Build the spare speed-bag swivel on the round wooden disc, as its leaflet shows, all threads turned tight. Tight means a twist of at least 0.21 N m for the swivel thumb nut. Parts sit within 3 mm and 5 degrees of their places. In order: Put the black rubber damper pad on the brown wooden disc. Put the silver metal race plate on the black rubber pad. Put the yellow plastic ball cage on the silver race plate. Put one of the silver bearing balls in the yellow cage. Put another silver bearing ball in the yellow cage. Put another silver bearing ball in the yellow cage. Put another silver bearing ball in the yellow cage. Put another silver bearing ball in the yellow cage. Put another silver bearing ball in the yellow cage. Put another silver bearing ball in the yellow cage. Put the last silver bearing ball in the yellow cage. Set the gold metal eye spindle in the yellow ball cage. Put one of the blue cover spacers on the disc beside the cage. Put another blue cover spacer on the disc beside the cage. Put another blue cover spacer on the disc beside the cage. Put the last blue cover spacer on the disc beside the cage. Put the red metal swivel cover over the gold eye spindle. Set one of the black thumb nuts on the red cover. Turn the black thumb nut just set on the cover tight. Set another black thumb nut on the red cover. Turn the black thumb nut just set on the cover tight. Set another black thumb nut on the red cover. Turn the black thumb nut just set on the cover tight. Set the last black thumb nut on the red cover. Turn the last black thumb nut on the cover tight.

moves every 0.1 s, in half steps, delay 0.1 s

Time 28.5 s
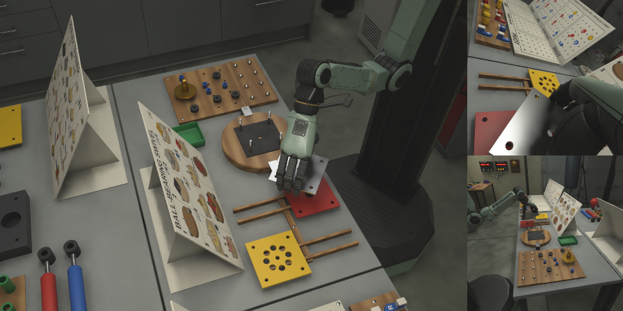C548 R537742456504600497454499411115t520488647i527632645m505629646r484630644e613719529

R464496570502536501500
R464496570502534501500
R466498570502534501500
R465496568501536503500
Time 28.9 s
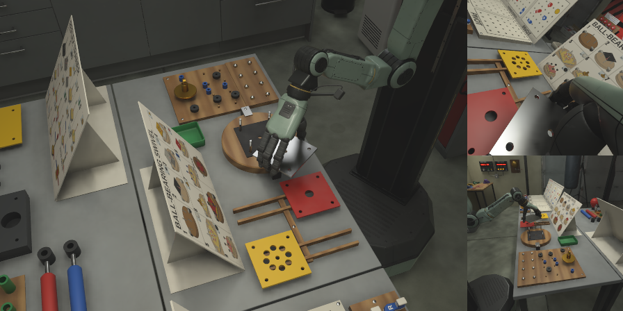C548 R529743472503600497431500427115t518487647i527632645m506629647r484630644e617720532

R464496570503536503500
R466496570504536501500
R467496569502536501500t499531503
R466496566502534501500
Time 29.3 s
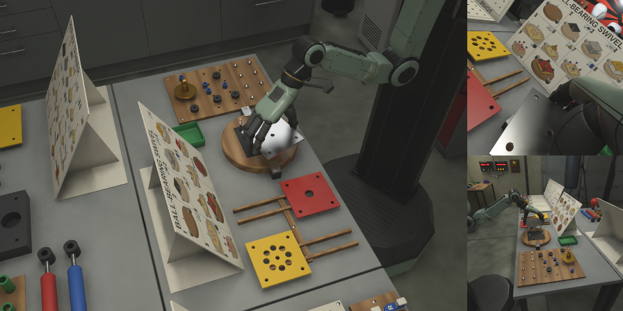C548 R521743488502600496414500449115t518487647i527632645m506629647r484630644e619720534

R471504557502528501500
R475512546502524501500
R485518528502516501500
R494518510501506503500
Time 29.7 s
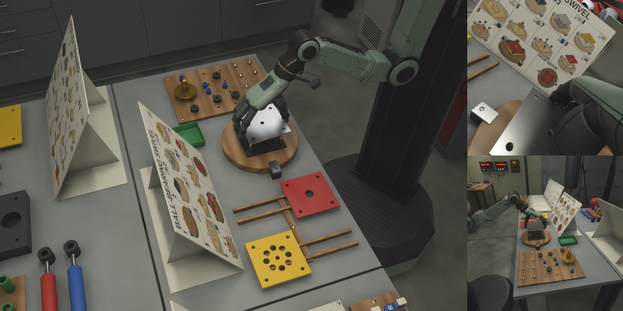C548 R515745499502600496405500469115t519487647i527632645m506629647r484630644e619720535

R500512504
hold
hold
Rt500531503
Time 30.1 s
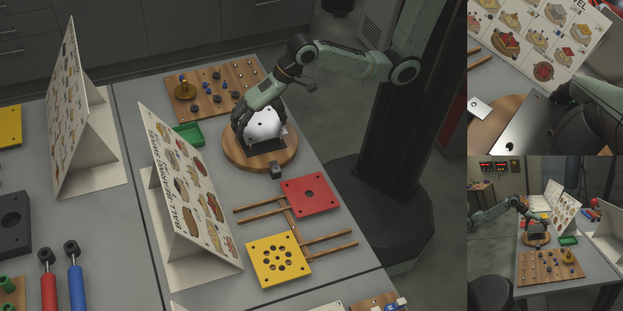C548 R515748500501600496405500470115t519487647i527632645m506629647r484630644e620720535

R500496500
R502500501501500503500
R501504503500502504500
R502504501
R502504501
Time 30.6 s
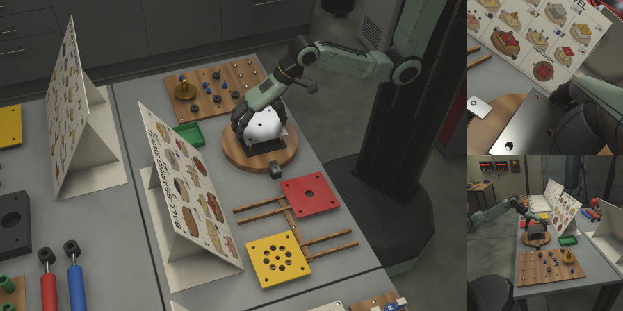C548 R515749501499600497405498470115t520487647i527632645m506629647r484630644e622720535

R500506500
R500508500
R500508500
R500506500
